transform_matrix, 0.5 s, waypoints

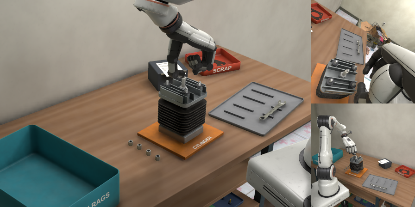R 457 198 236, 0 0 -100, -3 -100 0, 13, tips 24 42 155, 25 91 157, 9 62 105, -14 57 94, -30 55 84. Base. Camera -661 964 904, 75 -44 -49, -49 -87 2
matrix: 1.000 -0.026 -0.001 0.457 -0.026 -1.000 -0.004 0.198 -0.001 0.004 -1.000 0.236; gripper: 0.013; thumb: 0.024 0.042 0.155; index: 0.025 0.091 0.157; middle: 0.009 0.062 0.105; ring: -0.014 0.057 0.094; little: -0.030 0.055 0.084
base: 0.000 0.000 0.000

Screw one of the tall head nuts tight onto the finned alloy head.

matrix: 1.000 -0.027 -0.003 0.457 -0.027 -1.000 -0.007 0.198 -0.003 0.007 -1.000 0.253
